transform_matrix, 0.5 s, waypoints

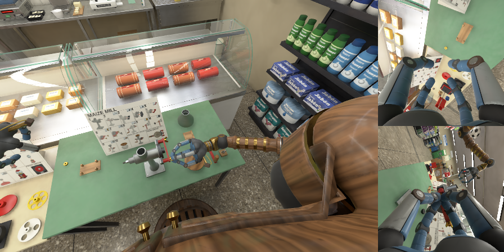R 400 -46 189, 0 100 0, 87 0 50, 4, tips 0 -12 176, 11 0 175, 2 11 175, -10 -2 174. L 564 518 384, 37 21 -91, -35 -87 -34, 56, tips 0 38 179, 38 0 179, 0 -38 179, -38 0 179. Base. Camera 102 -24 900, 53 -19 -82, -34 -94 0
right matrix: -0.501 0.865 0.000 0.400 0.000 0.000 1.000 -0.046 0.865 0.501 0.000 0.189; gripper: 0.004; thumb: 0.000 -0.012 0.176; index: 0.011 0.000 0.175; middle: 0.002 0.011 0.175; ring: -0.010 -0.002 0.174
left matrix: 0.864 -0.347 0.365 0.564 -0.440 -0.873 0.210 0.518 0.246 -0.342 -0.907 0.384; gripper: 0.056; thumb: 0.000 0.038 0.179; index: 0.038 0.000 0.179; middle: 0.000 -0.038 0.179; ring: -0.038 0.000 0.179
base: 0.000 0.000 0.000

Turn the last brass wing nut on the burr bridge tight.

right matrix: 0.255 0.967 0.003 0.400 0.003 -0.004 1.000 -0.042 0.967 -0.255 -0.004 0.189; gripper: 0.000; thumb: 0.000 0.007 0.162; index: -0.018 0.000 0.153; middle: 0.000 -0.018 0.152; ring: 0.018 0.000 0.152
left matrix: 0.864 -0.347 0.366 0.564 -0.440 -0.873 0.210 0.517 0.246 -0.342 -0.907 0.385
